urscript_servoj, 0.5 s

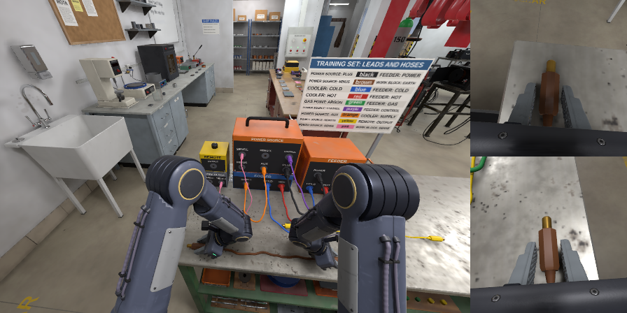R joints -23 44 -24 122 -70 53 158, 376 -327 17, 0 -71 -71, -100 0 0, 29. L joints -29 53 -3 112 -57 71 165, 374 179 17, 0 71 -70, 100 0 0, 31. Torso joints 511. Base. Camera 60 8 690, 80 8 -59, 10 -100 0
servoj([-0.4053, 0.7738, -0.4164, 2.1254, -1.2252, 0.9179, 2.7516]) # right
rq_move(189) # right
servoj([-0.5037, 0.9239, -0.0466, 1.9583, -0.9928, 1.2394, 2.8832]) # left
rq_move(183) # left
set_torso([0.511])
set_base([0.000, 0.000, 0.0000])

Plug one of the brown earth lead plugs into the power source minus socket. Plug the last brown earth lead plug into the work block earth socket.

servoj([-0.4043, 0.7761, -0.4168, 2.1247, -1.2255, 0.9160, 2.7520]) # right
rq_move(255) # right
servoj([-0.5037, 0.9259, -0.0464, 1.9569, -0.9922, 1.2394, 2.8831]) # left
rq_move(255) # left
set_base([0.000, 0.000, 0.0001])
